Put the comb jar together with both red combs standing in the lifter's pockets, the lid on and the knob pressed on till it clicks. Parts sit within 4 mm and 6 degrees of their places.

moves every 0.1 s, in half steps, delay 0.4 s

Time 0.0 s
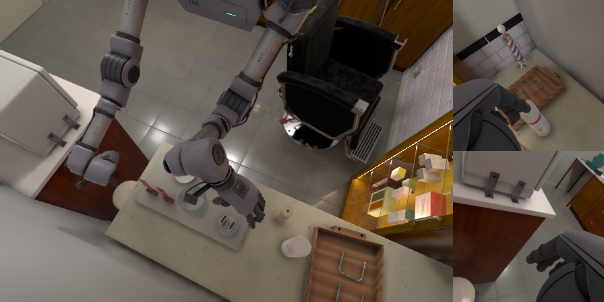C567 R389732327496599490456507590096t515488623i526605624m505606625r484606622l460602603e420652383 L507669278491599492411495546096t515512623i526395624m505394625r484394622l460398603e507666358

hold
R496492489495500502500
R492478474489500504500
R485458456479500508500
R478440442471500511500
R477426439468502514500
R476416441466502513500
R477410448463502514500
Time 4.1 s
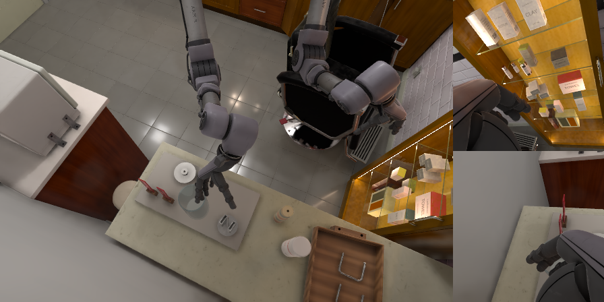C567 R498673287516562423419553526096t515488623i526605624m505606625r484606622l460602603e486663388 L620669343497599488401495487096t515512623i526395624m505394625r484394622l460398603e573666409

B496502510
hold
hold
hold
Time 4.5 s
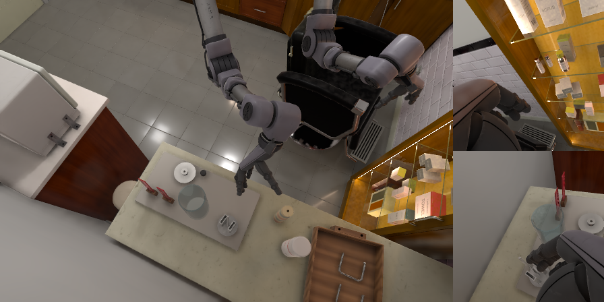C567 R526673294526562426417553515096t515488623i526605624m505606625r484606622l460602603e500663392 L638669367498599487404495473096t515512623i526395624m505394625r484394622l460398603e583666425

hold
hold
hold
Rr500499500
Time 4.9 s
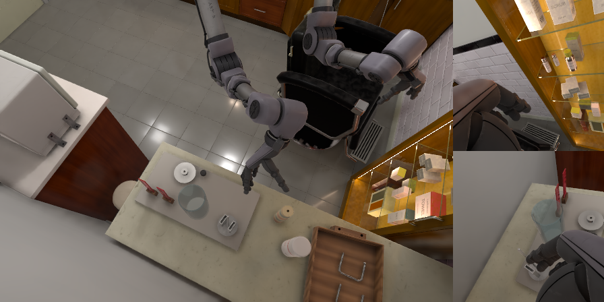C567 R529673295528562426416553513096t515488623i526605624m505606625r484606622l460602603e502663393 L640669369499599487404495472096t515512623i526395624m505394625r484394622l460398603e584666427

Rr502482501l501495503
Rr504452489l507468506
Rr505438461l512441488
Rr503456449l511444462
Rr501482461l506469452
Rr500497480
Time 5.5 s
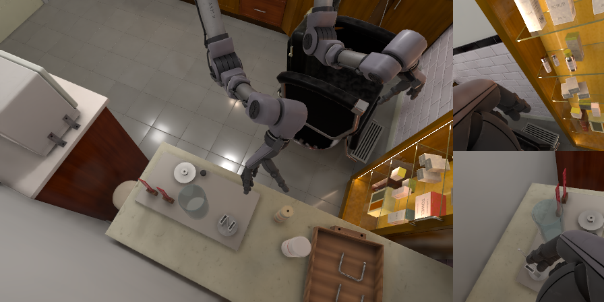C567 R529673295528562426416553513096t515488623i526605624m505606625r484602622l460601604e502663393 L640669369499599488404495472096t515512623i526395624m505394625r484394622l460398603e584666427

Rr500500492l500500490
R501500498t500501500i500499500m500499500r500500495l500500496
R500504489494498504500t500504501i500496501m500495500
R502508477488496508500t500508501i499492501m500492500
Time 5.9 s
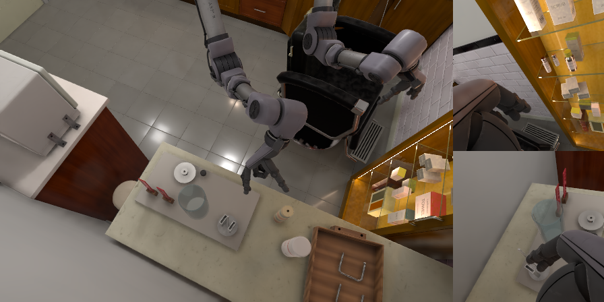C567 R529673295528562426416553513096t515488623i526605624m505606625r489541575l473537573e502663393 L640669369499599488404495472096t515512623i526395624m505394625r484394622l460398603e584666427

R500516461480492511500t500510501i499490501m500490500
R497518448472490514500t500511500i499490500m500489500
R491520446469488517500t500511500i499490500m500489500
R488520449468488519500t500511500i499490500m500489500
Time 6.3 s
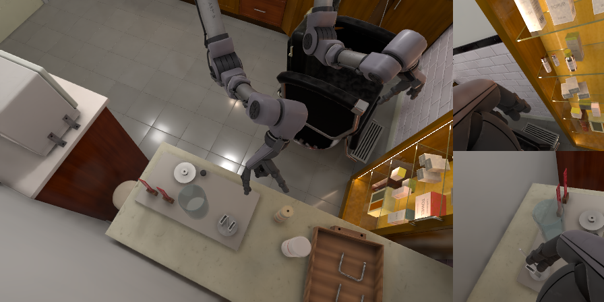C567 R529673294528561425416553512096t515489623i526604625m505605625r489540566l473537560e502663393 L640669369499599488404495472096t515512623i526395624m505394625r484394622l460398603e584666427

R482518451468488519500t500511500i499489500m500489500
R479516454470486519500t500511500i499490500m500489500
R476514456470484519500t500511500i499490500m500489500
R471514461470484517500t500510500i499490500m500489500
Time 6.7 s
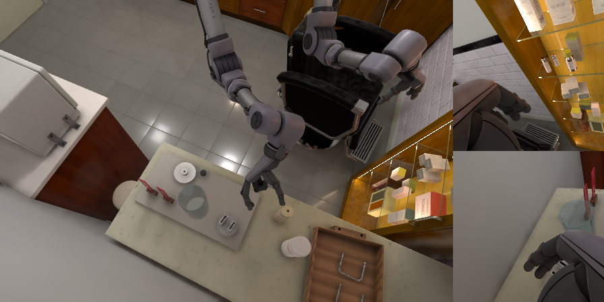C567 R529676284528550418411545497074t515502624i524591626m505592625r489540566l473537559e501664394 L640669369499599488404495472096t515512623i526395624m505394625r484394622l460398603e584666427

R466514463470482517500t500510500i499489500m500489500
R463512466470480517500t500509500i499494500m500495500
R458510471473480516500t500503500i500495500m500495500
R457510474475478517500t500503500m500498500
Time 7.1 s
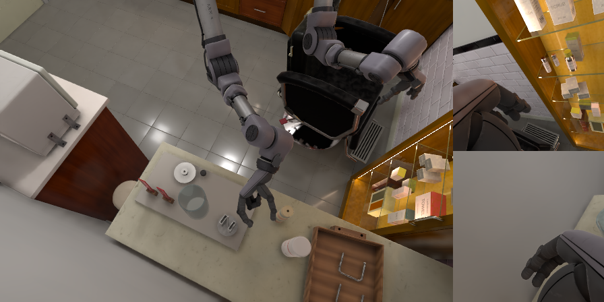C567 R525679273530535411407530480047t515515624i523578626m505578625r489540566l473537559e498666394 L640669369499599488404495472096t515512623i526395624m505394625r484394622l460398603e584666427

R455512478477476518500t500502499i500496499m500497499
R453510482477476516500t499500500i500499500m500499500
R454508486479474517500t500501500
R453508488483472519500i500501500
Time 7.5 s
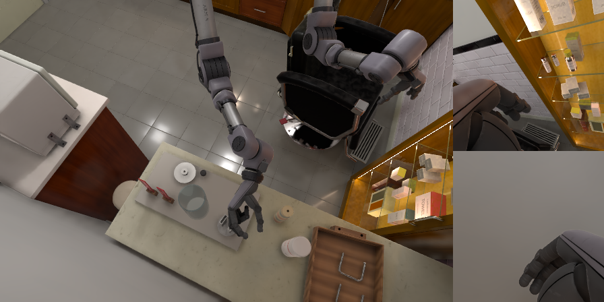C567 R518681266539521410408513463028t515526624i522568626m505568625r489540566l473537559e490667394 L640669369499599488404495472096t515512623i526395624m505394625r484394622l460398603e584666427

R453510492487470518500
R457512498490468517500
R457514503493468516500
R460514506496468518500
